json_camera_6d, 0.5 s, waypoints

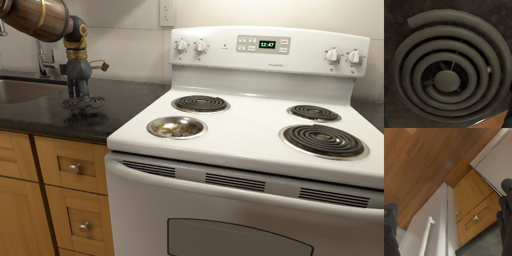R 500 47 176, -3 92 38, -53 -34 78, 126, tips 0 -75 145, 23 74 147, 0 74 147, -23 74 147. L -365 -82 863, -6 91 41, 52 38 -76, 126, tips 0 87 138, 23 -85 140, 0 -87 139, -23 -85 140. Camera 294, 3 -92 -38
{"right": {"position": [0.500, 0.047, 0.176], "rotation": [-0.848, 0.174, -0.501, -0.529, -0.338, 0.778], "gripper": 0.126, "thumb": [0.000, -0.075, 0.145], "index": [0.023, 0.074, 0.147], "middle": [0.000, 0.074, 0.147], "ring": [-0.023, 0.074, 0.147]}, "left": {"position": [-0.365, -0.082, 0.863], "rotation": [0.850, -0.172, 0.497, 0.523, 0.376, -0.765], "gripper": 0.126, "thumb": [0.000, 0.087, 0.138], "index": [0.023, -0.085, 0.140], "middle": [0.000, -0.087, 0.139], "ring": [-0.023, -0.085, 0.140]}}

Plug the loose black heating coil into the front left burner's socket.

{"right": {"position": [0.500, 0.047, 0.176], "rotation": [-0.848, 0.174, -0.500, -0.529, -0.338, 0.779], "gripper": 0.126, "thumb": [0.000, -0.075, 0.145], "index": [0.023, 0.074, 0.147], "middle": [0.000, 0.074, 0.147], "ring": [-0.023, 0.074, 0.147]}, "left": {"position": [-0.362, -0.088, 0.860], "rotation": [0.850, -0.172, 0.497, 0.523, 0.376, -0.765], "gripper": 0.126, "thumb": [0.000, 0.069, 0.146], "index": [0.023, -0.075, 0.144], "middle": [0.000, -0.073, 0.145], "ring": [-0.023, -0.075, 0.145]}}
